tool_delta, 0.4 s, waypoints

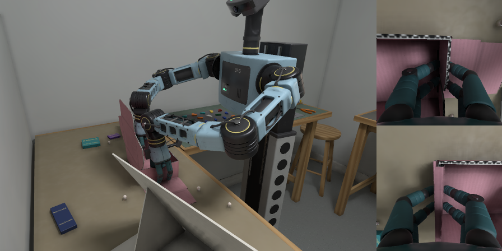R -185 484 933, 0 100 -1, 47 0 -88, 10, tips 19 -13 128, 19 14 129, -19 13 128, -19 -13 128. L -86 503 752, 12 99 -2, 46 -7 -88, 0, tips 19 9 131, 19 -4 129, -19 -5 128, -19 8 130. Base. Camera 521, 0 37 93, 100 -1 0

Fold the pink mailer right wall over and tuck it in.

R499499500500500500490t500510496i500482492m500483492r500518491 L498500509500502500500t500490495i500511494m500513494r500483493 B500500500
